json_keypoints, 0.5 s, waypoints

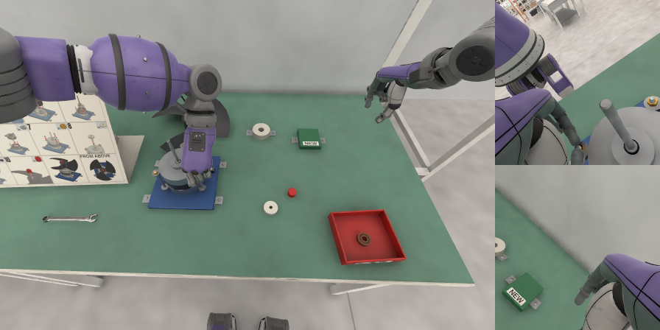R 530 -268 202, 0 0 -100, 97 23 0, 22, tips 15 21 124, 15 73 126, 7 43 74, -10 40 66. L 386 149 90, 5 5 -100, 100 3 6, 0, tips 18 -34 106, 19 -55 108, 6 -45 63, -11 -43 56. Base. Head 4 55. Camera 114 5 538, 57 4 -82, 8 -100 0
{"right": {"points": [530.3, -267.4, 321.7, 509.6, -272.7, 201.8, 550.9, -263.0, 201.7], "thumb": [14.8, 20.7, 124.4], "index": [15.1, 73.1, 125.7], "middle": [6.7, 43.3, 73.9], "ring": [-9.8, 39.9, 65.8]}, "left": {"points": [379.1, 143.4, 209.6, 395.7, 149.2, 90.5, 375.4, 148.6, 89.4], "thumb": [17.5, -34.3, 106.3], "index": [18.7, -54.6, 108.1], "middle": [6.5, -44.8, 62.7], "ring": [-10.7, -42.6, 55.6]}, "base": [0.0, 0.0, 0.000], "head": [0.075, 0.962]}

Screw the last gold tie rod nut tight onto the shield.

{"right": {"points": [530.2, -267.3, 322.4, 509.5, -272.5, 202.5, 550.9, -262.8, 202.4], "thumb": [14.9, 20.5, 124.4], "index": [15.1, 72.2, 125.7], "middle": [6.6, 44.0, 73.3], "ring": [-9.8, 39.9, 65.9]}, "left": {"points": [374.1, 150.9, 208.5, 390.3, 145.0, 89.3, 375.3, 158.2, 88.3], "thumb": [18.0, -40.2, 103.8], "index": [19.8, -48.8, 104.8], "ring": [-10.2, -42.1, 55.9]}, "base": [0.0, -0.1, 0.000]}
